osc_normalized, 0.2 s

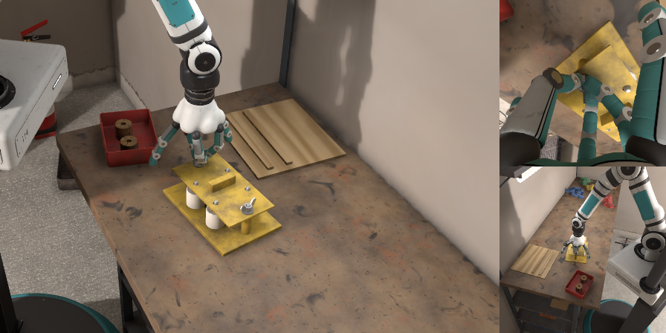R 448 149 85, 0 0 -100, 59 -81 1, 7, tips 0 -10 145, 91 -30 144, 11 -3 139, 8 12 140, -92 -30 144. Base. Camera 583 -946 948, -2 78 -62, 100 7 7

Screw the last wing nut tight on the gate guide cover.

[0.007, -0.002, -0.007, -0.003, -0.004, 0.547, 0.46, 0.000, -0.216, 0.081, 0.066, -0.027, -0.048, 0.120, 0.159, 0.067, -0.134, 0.182, 0.069, -0.087, -0.026, -0.068, 0.000, 0.000, 0.000]
